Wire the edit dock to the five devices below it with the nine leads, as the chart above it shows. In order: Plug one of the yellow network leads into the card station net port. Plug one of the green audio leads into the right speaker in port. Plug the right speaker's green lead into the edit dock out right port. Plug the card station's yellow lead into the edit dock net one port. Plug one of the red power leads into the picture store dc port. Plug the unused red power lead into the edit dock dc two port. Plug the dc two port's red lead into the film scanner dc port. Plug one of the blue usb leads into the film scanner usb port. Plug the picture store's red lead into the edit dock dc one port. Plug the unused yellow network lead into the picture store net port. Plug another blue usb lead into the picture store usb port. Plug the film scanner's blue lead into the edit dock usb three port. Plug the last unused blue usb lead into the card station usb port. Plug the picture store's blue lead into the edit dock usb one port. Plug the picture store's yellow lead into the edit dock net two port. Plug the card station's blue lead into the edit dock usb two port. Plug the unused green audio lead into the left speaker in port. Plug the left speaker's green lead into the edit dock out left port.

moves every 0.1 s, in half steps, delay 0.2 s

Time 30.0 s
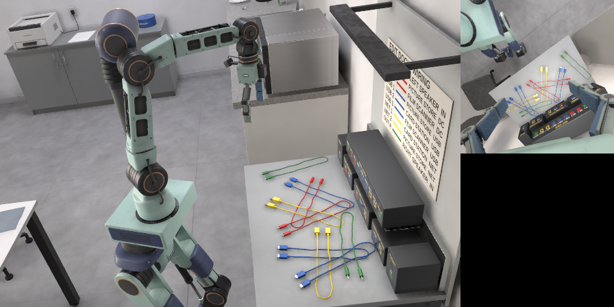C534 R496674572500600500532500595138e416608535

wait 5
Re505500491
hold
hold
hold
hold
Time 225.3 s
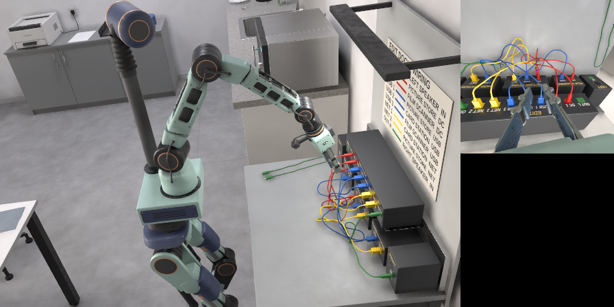C534 R561735565536592513463501593027e465618550

R459524552502434501500
R458526554500434500500
R460526555500434500500
R458526554502434501500
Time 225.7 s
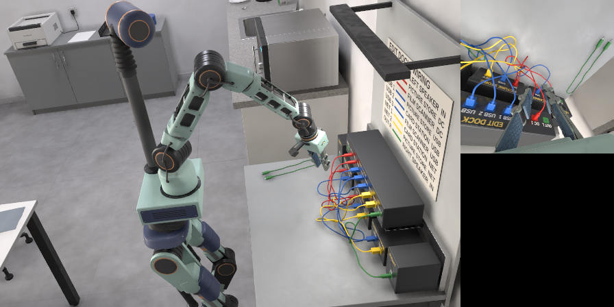C534 R551741577525592529423501564027e467621541

R459524552502434501500
R461524550500438500500
R458526554500436500500
R456526552500436500500
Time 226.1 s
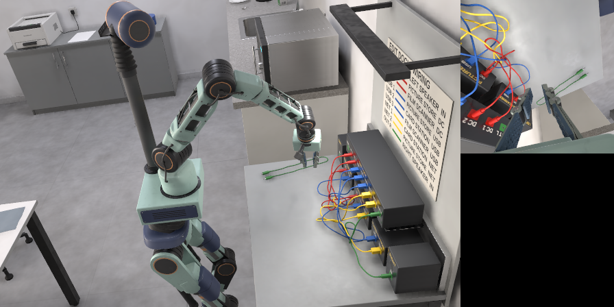C534 R542747589508592537402501519027e474627536

R458526551500436500500
R458526551500436500500
R456526552499434502500
R456526552500434500500
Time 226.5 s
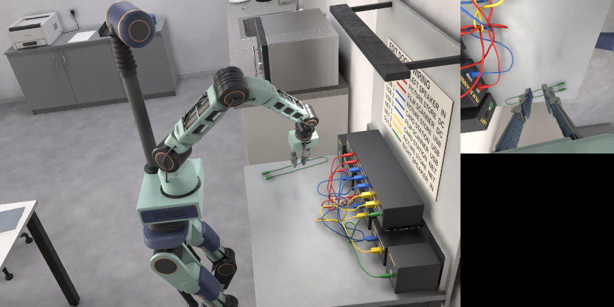C534 R534751599492593537403501477027e482634537

R459526552500436500500
R459524549500438500500
R458524551500436500500
R458526551500436500500
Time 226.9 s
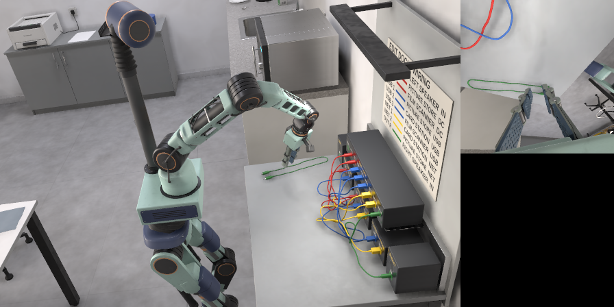C534 R524758611473593526430500429027e492642543

R459526552500436500500
R461526550500436500500
R459526549501436498500
R459526549501436498500
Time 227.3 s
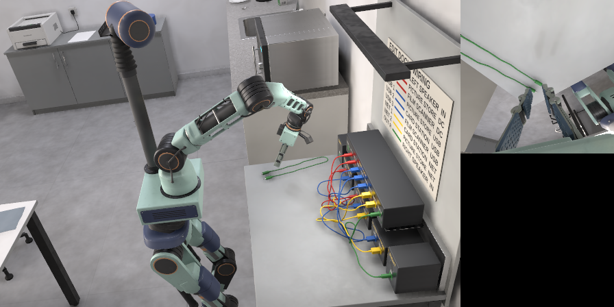C534 R515763623464593510472500404027e499650555

R467520543500446500500
R473516535500458500500
R485510518501476498500
hold
